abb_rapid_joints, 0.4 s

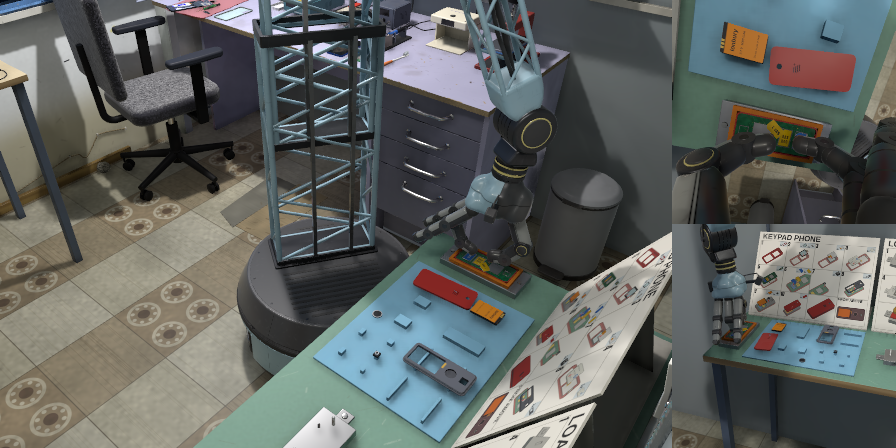R joints 2 74 24 102 94 -32 42, 638 144 39, 6 -15 -99, -69 -72 7, 19, tips 0 -22 157, 30 122 160, 0 20 160, -30 125 157. Torso joints 789. Camera 1421 -355 798, -77 20 -61, 26 97 0
MoveAbsJ [2.0,73.8,24.1,102.2,94.1,-32.3,42.4], vmax, fine, tool0;
g_MoveTo 18.7;
Set_thumb [0.0,-21.6,157.2];
Set_index [30.3,121.7,159.7];
Set_middle [0.0,20.4,160.3];
Set_ring [-30.3,124.5,157.2];
Set_torso [788.7];

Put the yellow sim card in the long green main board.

MoveAbsJ [8.9,75.3,28.7,101.0,98.7,-29.4,20.6], vmax, fine, tool0;
g_MoveTo 19.8;
Set_thumb [0.0,-22.2,157.4];
Set_index [30.3,124.9,156.5];
Set_middle [0.0,21.0,160.5];
Set_ring [-30.3,126.0,156.3];
